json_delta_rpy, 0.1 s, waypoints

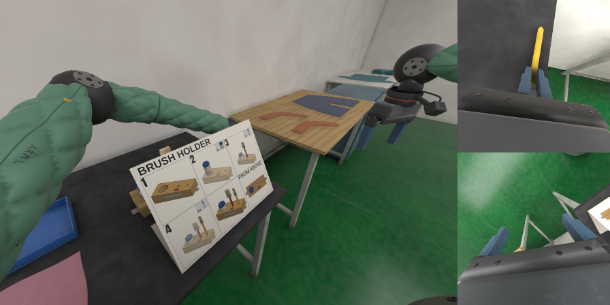R 457 -583 249, 0 0 -100, 0 100 0, 110. L 942 -149 27, 59 32 -74, 48 -88 0, 11. Base. Camera 146 -31 507, 81 -22 -55, -27 -96 0

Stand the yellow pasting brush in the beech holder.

{"right": {"position": {"x": -0.9, "y": 0.2, "z": 0.7}, "rotation": {"roll": -0.1, "pitch": -0.1, "yaw": 0.0}}, "left": {"position": {"x": -1.9, "y": 2.6, "z": 42.1}, "rotation": {"roll": -0.5, "pitch": 0.7, "yaw": -0.1}, "grip": 0.00}, "base": {"forward": 0.3, "left": -0.4, "turn_left": 0.0}}
